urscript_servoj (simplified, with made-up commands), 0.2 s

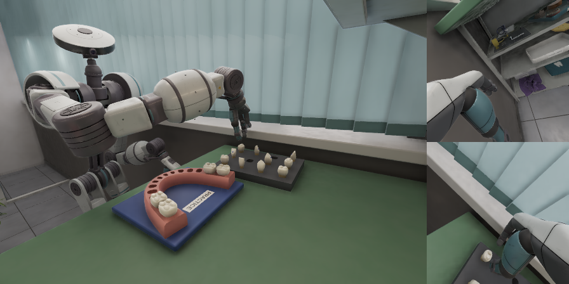R joints 92 27 -71 83 92 -69 -31, 765 32 1196, 13 -3 -99, 16 99 -1, 22, tips 22 29 153, 22 88 155, 9 54 92. L joints -17 3 -12 141 -10 -77 11, 354 126 846, 0 0 -100, -100 0 0, 119, tips 21 14 152, 30 -130 154, 6 -130 154. Torso joints 553. Base. Camera 933 -762 1423, -33 89 -30, 94 34 -4
right: servoj([1.6123, 0.4798, -1.2342, 1.4534, 1.6053, -1.2008, -0.5362])
right: rq_move(209)
right: set_thumb([0.022, 0.029, 0.153])
right: set_index([0.022, 0.088, 0.155])
right: set_middle([0.009, 0.054, 0.092])
left: servoj([-0.2995, 0.0578, -0.2175, 2.4619, -0.1766, -1.3421, 0.1862])
left: rq_move(0)
left: set_thumb([0.021, 0.014, 0.152])
left: set_index([0.030, -0.130, 0.154])
left: set_middle([0.006, -0.130, 0.154])
set_torso([0.553])
set_base([0.000, 0.000, 0.0000])

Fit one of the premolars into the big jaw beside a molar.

right: servoj([1.5968, 0.4879, -1.2413, 1.4743, 1.5796, -1.1797, -0.5326])
right: rq_move(210)
right: set_thumb([0.022, 0.028, 0.153])
right: set_index([0.022, 0.087, 0.155])
right: set_middle([0.009, 0.054, 0.093])
set_base([0.000, 0.000, -0.0002])
